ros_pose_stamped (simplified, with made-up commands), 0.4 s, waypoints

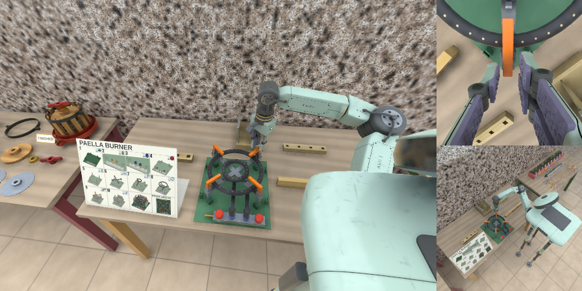R 590 234 182, -1 1 -100, 68 73 0, 22. Base. Camera -10 300 785, 68 13 -72, 15 -99 -3
pose: {position: {x: 0.5900, y: 0.2342, z: 0.1817}, orientation: {x: -0.365, y: -0.931, z: -0.004, w: 0.006}}
gripper: {position: 0.0216}
base: {forward: 0.0000, left: 0.0000, turn_left: 0.000}

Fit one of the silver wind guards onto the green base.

pose: {position: {x: 0.6738, y: 0.2867, z: 0.1916}, orientation: {x: -0.149, y: -0.989, z: 0.000, w: 0.002}}
gripper: {position: 0.0276}
